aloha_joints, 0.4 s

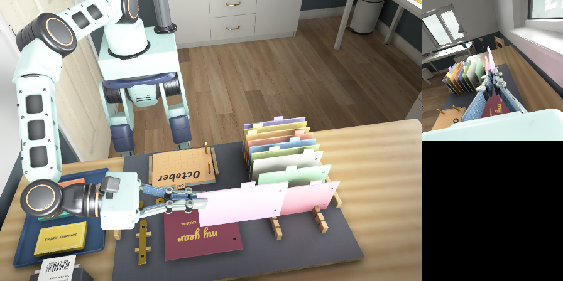R joints 22 75 29 51 46 78 62, 692 155 232, 2 96 -27, 100 -2 0, 3. Torso joints 397. Base. Camera 1020 153 745, -69 8 -72, 16 99 -5
[0.383, 1.314, 0.510, 0.886, 0.804, 1.363, 1.089, 0.02, 0.397, 0.000, 0.000, 0.000]

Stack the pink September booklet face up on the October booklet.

[0.471, 1.290, 0.431, 0.969, 0.791, 1.493, 1.329, 0.00, 0.397, 0.000, 0.000, 0.000]
